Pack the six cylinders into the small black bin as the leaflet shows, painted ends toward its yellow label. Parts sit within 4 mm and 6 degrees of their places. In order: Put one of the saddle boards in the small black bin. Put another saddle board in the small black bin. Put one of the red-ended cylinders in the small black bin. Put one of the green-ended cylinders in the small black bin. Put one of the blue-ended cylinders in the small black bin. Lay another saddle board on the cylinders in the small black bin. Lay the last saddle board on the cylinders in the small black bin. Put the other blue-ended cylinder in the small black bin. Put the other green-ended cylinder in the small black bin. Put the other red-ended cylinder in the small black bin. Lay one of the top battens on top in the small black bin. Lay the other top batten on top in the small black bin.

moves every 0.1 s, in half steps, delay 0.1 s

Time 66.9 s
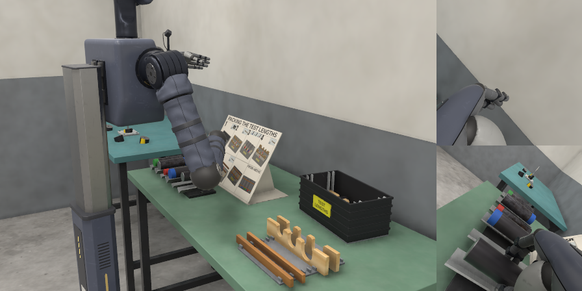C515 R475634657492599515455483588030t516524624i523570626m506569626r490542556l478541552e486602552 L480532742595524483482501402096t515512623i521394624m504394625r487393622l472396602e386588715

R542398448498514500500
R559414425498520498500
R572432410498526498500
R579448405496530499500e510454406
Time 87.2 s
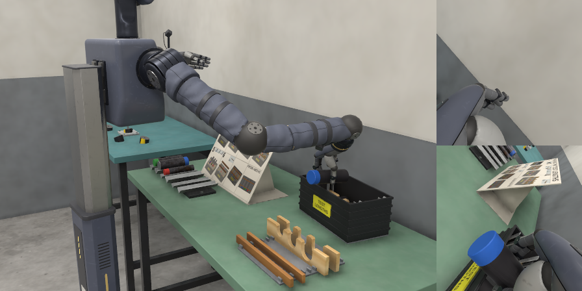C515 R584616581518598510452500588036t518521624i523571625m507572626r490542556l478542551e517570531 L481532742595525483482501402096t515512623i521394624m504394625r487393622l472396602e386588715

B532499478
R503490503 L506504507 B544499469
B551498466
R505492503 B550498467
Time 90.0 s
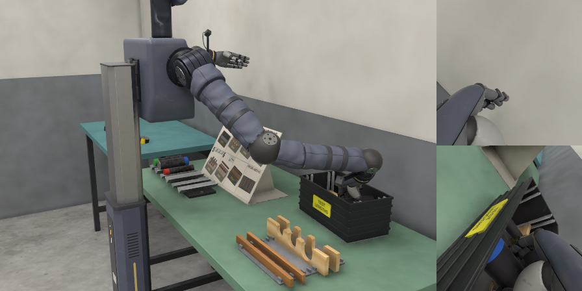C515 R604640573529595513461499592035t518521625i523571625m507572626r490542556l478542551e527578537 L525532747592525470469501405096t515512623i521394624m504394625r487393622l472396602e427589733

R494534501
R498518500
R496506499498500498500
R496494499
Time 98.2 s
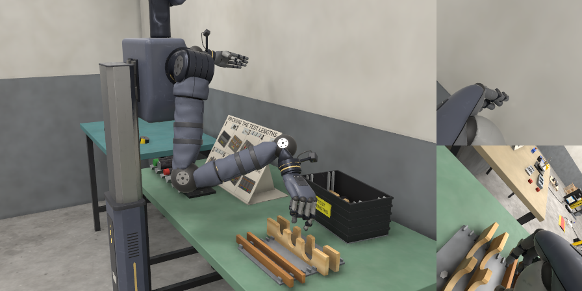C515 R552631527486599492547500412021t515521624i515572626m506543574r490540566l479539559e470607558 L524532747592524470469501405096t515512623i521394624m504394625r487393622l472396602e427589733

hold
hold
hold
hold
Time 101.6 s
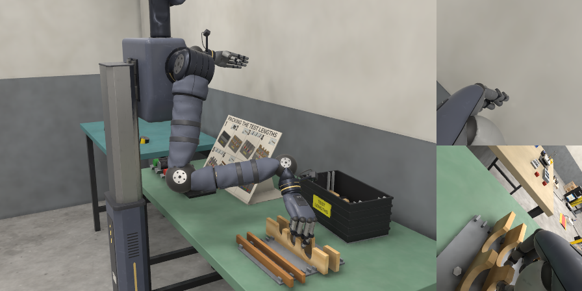C515 R553645528486599493546500411010t515528624i516562625m506544567r491540560l479540554e467604551 L524532747592524470469501405096t515512623i521394624m504394625r487393622l472396602e427588733

R500446500
R500424502m500500497l500501498
R503408505500494502500m500501498r499501499e523494476
R508400510500486502500e529490467
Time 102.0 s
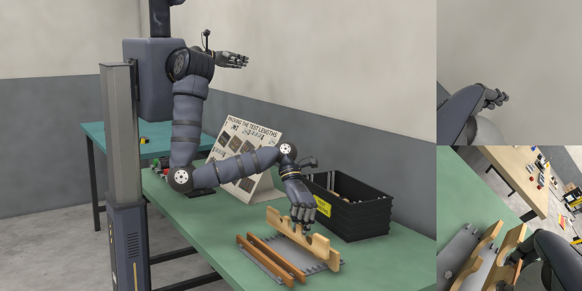C515 R553633528487599493547500412010t515528624i516562625m506544564r491541557l479541552e468604549 L524532747592524470469501405096t515512623i521394624m504394625r487393622l472396602e427588733

R519398522500470500500e533486462
R529404537500456500500m500501499r500501499l500501499e536484461
R535420548500444500500e534482462
R538440553500436500500e529482463
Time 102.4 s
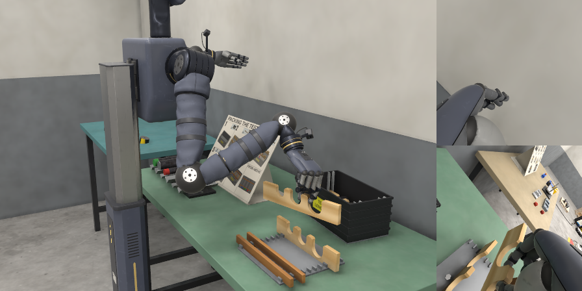C515 R558612534489599489568499426011t516528624i516562625m506545563r490542556l478542551e475601542 L524532747592524470469501405096t515512623i521394624m504394625r487393622l472396602e427588733

R541466554500432500500
R541488554500432498500
R540500552502432498500
R540502552502432498500
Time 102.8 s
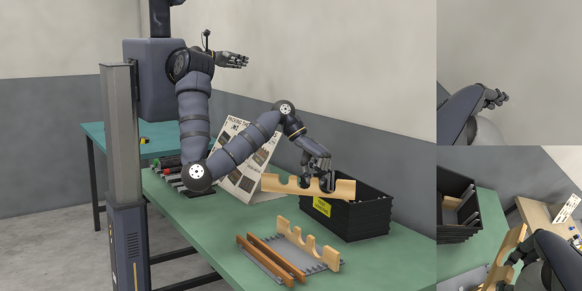C515 R567605545496599484595498468011t516528624i516562625m506546563r490542556l478542551e480597535 L524532747592524470469501405096t515512623i521394624m504394625r487393622l472396602e427589733

R542502552502432498500
R541504554502434498500
R540504552502434498500
R542504552503432497500
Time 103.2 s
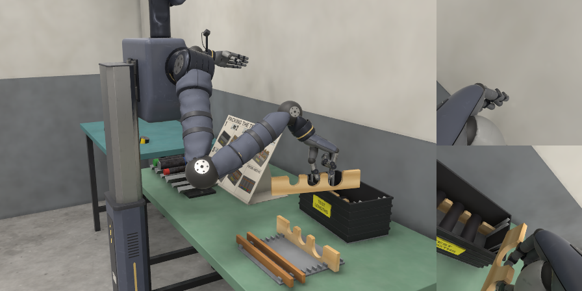C515 R576606557505599484598498517011t516528624i516562625m506546563r490542556l478542551e484593529 L524532747592524470469501405096t515512623i521394624m504394625r487393622l472396602e427589733

R542504552503432497500
R542504552504432499500
R542502552504432499500
R542502552503434497500
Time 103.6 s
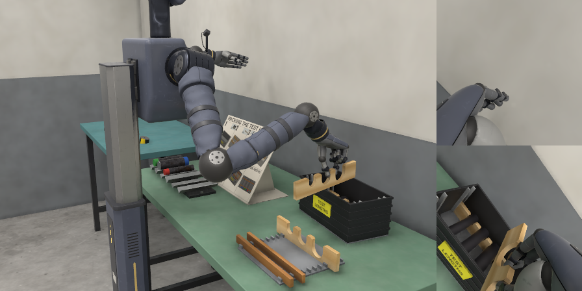C515 R586606570513599491573497568011t516528624i516562625m506546563r490542556l478542551e497584522 L524532747592524470469501405096t515512623i521394624m504394625r487393622l472396602e427589733

R544504550503434497500
R544504550504432499500
R544502552504432499500e585480532
R544504552502434500500e587490550
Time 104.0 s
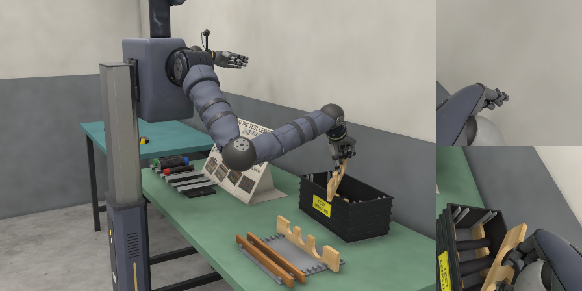C515 R594607580516599499537495593011t516528624i516562625m506546563r490542556l478542551e509578522 L524532747592524470469501405096t515512623i521394624m504394625r487393622l472396602e427589733

R544504552502434500500e590490564
R544502552502434500500
R539500549504438499500
R534500542502446500500
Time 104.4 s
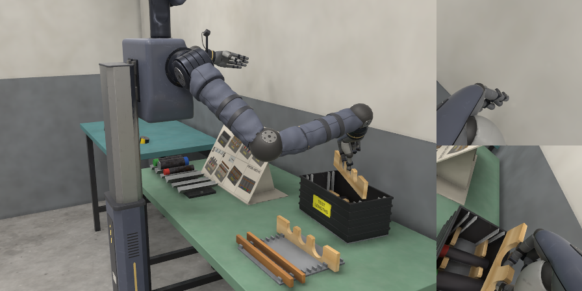C515 R603608591515599508489494599011t516528624i516562625m506546563r490542556l478542551e528576535 L524532747592524470469501405096t515512623i521394624m504394625r487393622l472396602e427589733

R523500530500462500500
R514500517500478500500
R506500507500490500500
hold
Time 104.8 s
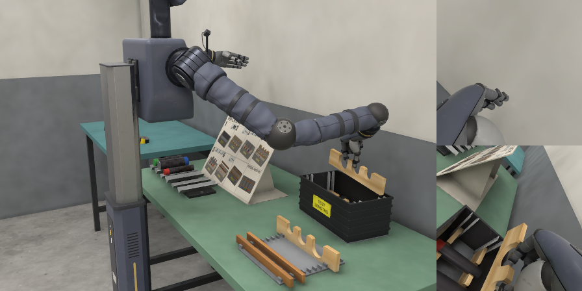C515 R608608597512599512465493593011t516528624i516562625m506546563r490542556l478542551e540571548 L524532747592524470469501405096t515512623i521394624m504394625r487393622l472396602e427589733

R498500498
hold
R500500500
hold
Ri501486495r500501500
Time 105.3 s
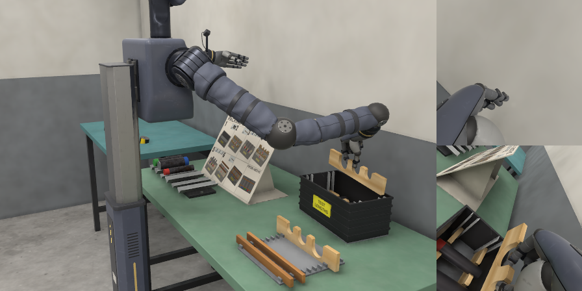C515 R608608597512599512464493593011t516528624i516562625m506546563r490542556l478542551e540571549 L524532747592524470469501405096t515512623i521394624m504394625r487393622l472396602e427589733

R500504502498502498500
R503508503497504497500
R502510502
R500510502
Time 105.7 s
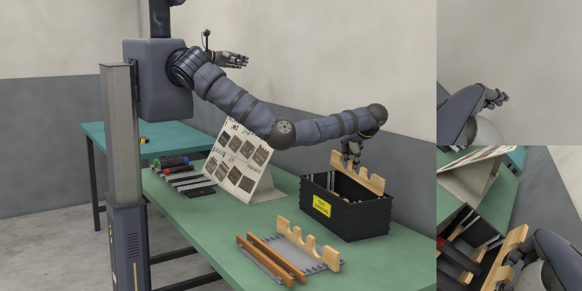C515 R608609597513599511466495594011t516528624i515562625m506546563r490543556l478542551e540572549 L524532747592524470469501405096t515512623i521394624m504394625r487393622l472396602e427589733

R500512500
R500512500
R501510494
R502508491
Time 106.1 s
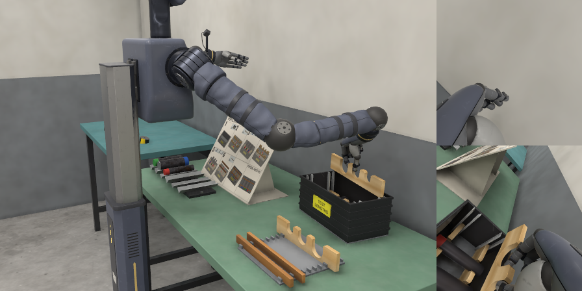C515 R608612597513599511466495594011t516528624i515562625m506546563r490543556l478542551e540572549 L524532747592524470469501405096t515512623i521394624m504394625r487393622l472396602e427589733

R503508493498502498500
R500508500495500497500
R498508502493500497500
R497508505494500499500
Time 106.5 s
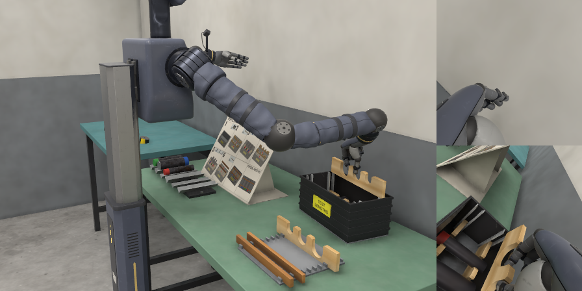C515 R609614596515599508466497594011t515528624i515562625m506546563r490543556l478542551e539572549 L524532747592524470469501405096t515512623i521394624m504394625r487393622l472396602e427589733

R497512505494500499500
R497516505496500499500
R499520504496500499500t500515496i502486496
R499524504
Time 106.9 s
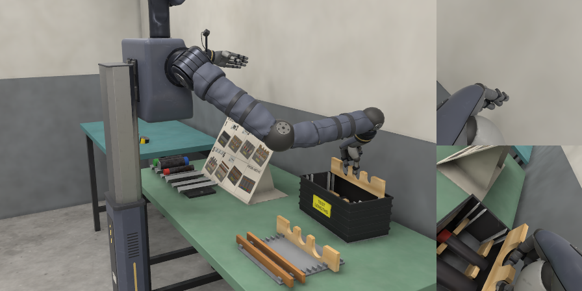C515 R608615597516599504466502594011t515528624i515562625m506546563r490543556l478542551e539573549 L523532747592524470469501405096t515512623i521394624m504394625r487393622l472396602e427589733

R499518504
hold
hold
Rt502516495
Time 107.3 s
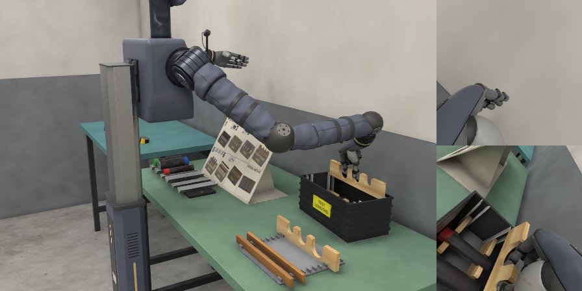C515 R608618597516599503466502594011t514528624i515562626m506546563r490543556l478542551e539574549 L524532747592524470469501405096t515512623i521394624m504394625r487393622l472396602e427589733

hold
hold
R500514500
R500530498500502502500
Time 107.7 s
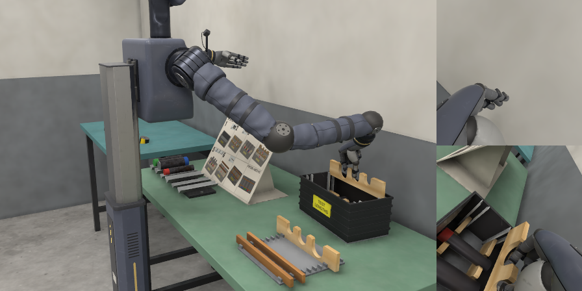C515 R608619597516599504466502594010t514529624i515563626m506546563r490543556l478542551e538574550 L524532747592524470469501405096t515512623i521394624m504394625r487393622l472396602e427589733

R498552498
R500562500
R500556500i503484495
R500536500498500498500
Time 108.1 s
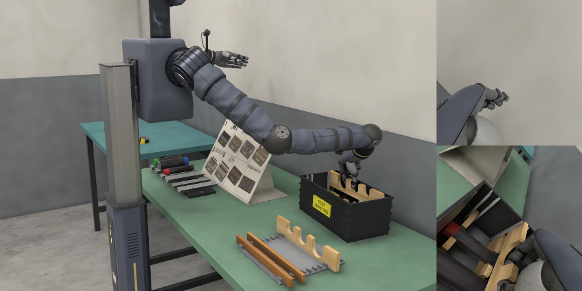C515 R608629597515599504467501594010t514529624i515563626m506546563r490543556l478542551e538576552 L524532747592524470469501405096t515512623i521394624m504394625r487393622l472396602e427589733

R498518500
hold
hold
hold
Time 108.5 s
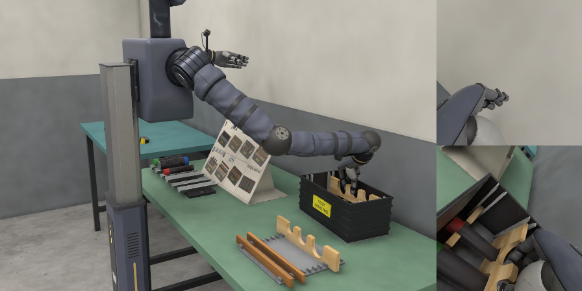C515 R608633597516599503467503594010t514529624i516563626m506546563r490543556l478542551e538577553 L524532747592524470469501405096t515512623i521394624m504394625r487393622l472396602e427589733

Rt502511497i501488496
Rt500504499i500496499
R500496500t500499500i500501500
Rt500498500i500502500
Rt500497500i500503500
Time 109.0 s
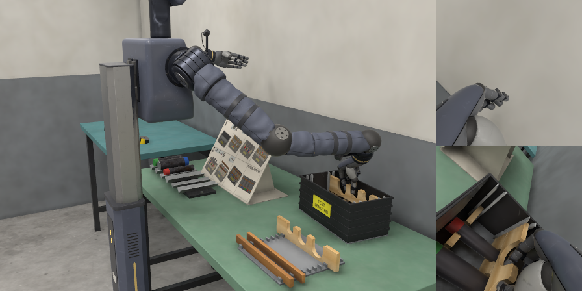C515 R608632597516599503467503594013t514527624i516564626m506546563r490543556l478542551e538577553 L524532747592524470469501405096t515512623i521394624m504394625r487393622l472396602e427589733

Rt500496500i500504500
Rt501495500i500507499m500498504r500498503l500498503
Rt501498500i500505499m500499506r500497504l500499503
Rr500498506l500499504
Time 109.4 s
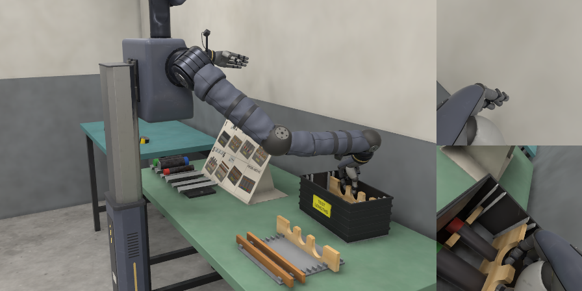C515 R608632597516599503467503594019t515523624i516570626m506544565r490542558l478541552e538577553 L524532747592524470469501405096t515512623i521394624m504394625r487393622l472396602e427589733

R498498500i499500500m500500506l500499502
R498488500m500500505r500500502l501498504
R500470500i500499500m500499505r500500502
R500442498m500500502r500500502l501499503
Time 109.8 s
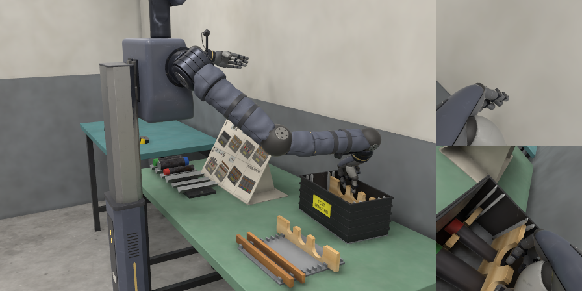C515 R608630597516599503467503594020t515523624i515572625m506544572r490541562l478539556e537577553 L524532747592524470469501405096t515512623i521394624m504394625r487393622l472396602e427589733

R498422498500502500500t500498500i500501500m500500502
R494422491502512498500r500500502l500500502
R486434483501522494500r500500502
R477460470500538490500
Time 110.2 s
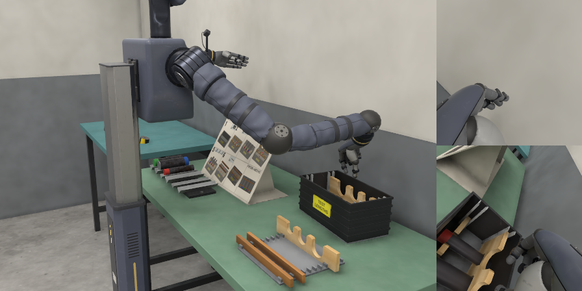C515 R607615596517598502473503596021t515522624i515572625m506544574r490540565l479539559e537575547 L524532747592524470469501405096t515512623i521394624m504394625r487393622l472396602e427589733

R469482462501552487500
R463496455505560485500
R463500453506564482500
R461502453510564481500
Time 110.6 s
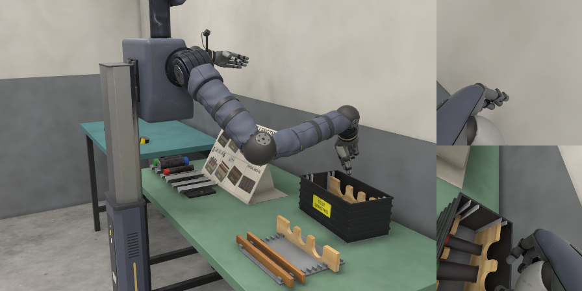C515 R600611586528596493518501598022t515521624i515573625m506544574r490540566l478539560e518578527 L524532747592524470469501405096t515512623i521394624m504394625r487393622l472396602e427589733

R461500455513562483500e393528462
R463500453515562484500e393544489
R462502451517562486500e394554511
R462504451519562492500e400558530
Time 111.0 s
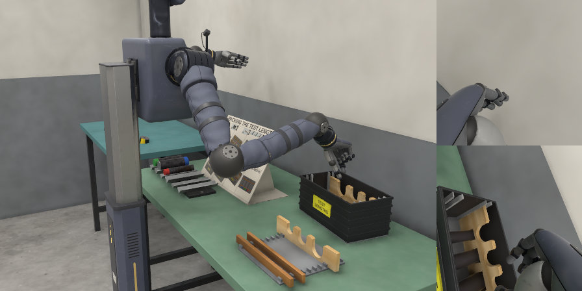C515 R593611577535593490555488583022t515521624i515573625m506544574r490540566l478539560e501583522 L524532747592524470469501405096t515512623i521394624m504394625r487393622l472396602e427588733

R464502451520562496500
R466504450522562497500
R465504452522562499500
R465504452523562501500
